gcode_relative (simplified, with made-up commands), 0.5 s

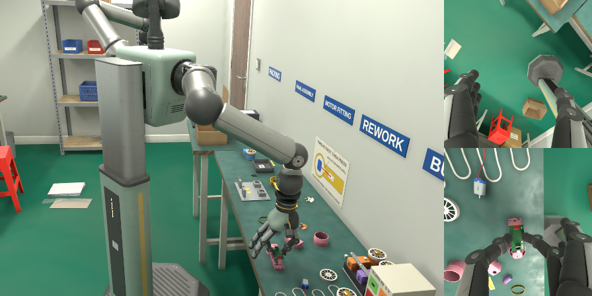R 17 -666 62, -3 3 -100, -77 64 4, 15, tips 0 -18 145, 23 78 145, 0 14 146, -23 80 144. L 313 463 376, 0 0 -100, 0 -100 0, 126, tips 0 76 145, 23 -74 147, 0 -74 147, -23 -74 147. Base. Camera -759 -1164 727, 67 65 -35, 71 -71 4

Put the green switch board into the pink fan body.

T1 G91 G1 X2.8 Y-1.1 Z-24.2 A0.4 B0.4 C-0.5 S0.0
